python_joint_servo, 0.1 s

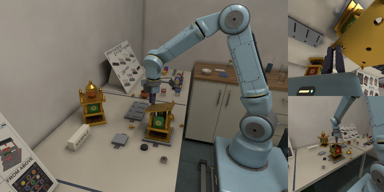R joints 24 22 22 111 -26 59 -59, 501 -53 150, -2 0 -100, -72 69 1, 7. Torso joints 507. Base. Camera 347 724 590, 22 -86 -46, -96 -26 3
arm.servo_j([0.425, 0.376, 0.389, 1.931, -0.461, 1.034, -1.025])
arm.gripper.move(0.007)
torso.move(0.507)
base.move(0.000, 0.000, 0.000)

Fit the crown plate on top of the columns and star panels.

arm.servo_j([0.424, 0.363, 0.391, 1.923, -0.465, 1.054, -1.032])
arm.gripper.move(0.000)
